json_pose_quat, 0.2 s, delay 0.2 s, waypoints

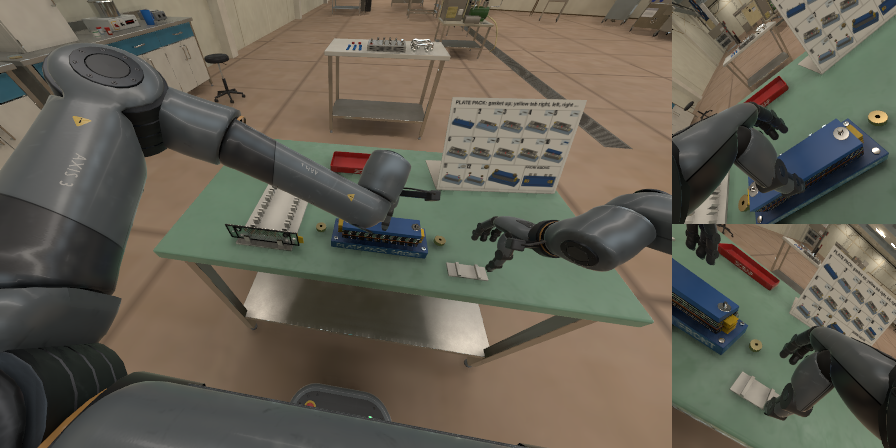R 480 -298 98, 2 7 -100, 100 1 2, 68, tips 16 4 124, 27 89 125, 6 89 124, -16 89 121. L 550 -58 121, 1 -7 -100, -100 3 -1, 72, tips 17 -2 124, 28 -90 125, 6 -91 125, -17 -91 121. Base. Camera 128 12 542, 65 9 -75, 14 -99 0
{"right": {"position": [0.480, -0.298, 0.098], "rotation": [0.019, -0.702, -0.712, -0.032], "gripper": 0.068, "thumb": [0.016, 0.004, 0.124], "index": [0.027, 0.089, 0.125], "middle": [0.006, 0.089, 0.124], "ring": [-0.016, 0.089, 0.121]}, "left": {"position": [0.550, -0.058, 0.121], "rotation": [0.022, 0.697, -0.716, 0.030], "gripper": 0.072, "thumb": [0.017, -0.002, 0.124], "index": [0.028, -0.090, 0.125], "middle": [0.006, -0.091, 0.125], "ring": [-0.017, -0.091, 0.121]}, "base": [0.000, 0.000, 0.000]}

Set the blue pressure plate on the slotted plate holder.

{"right": {"position": [0.481, -0.299, 0.098], "rotation": [0.020, -0.702, -0.712, -0.033]}, "left": {"position": [0.550, -0.058, 0.096], "rotation": [0.020, 0.696, -0.718, 0.028], "gripper": 0.062, "thumb": [0.017, -0.011, 0.124], "index": [0.027, -0.085, 0.125], "middle": [0.006, -0.086, 0.125], "ring": [-0.017, -0.089, 0.121]}}
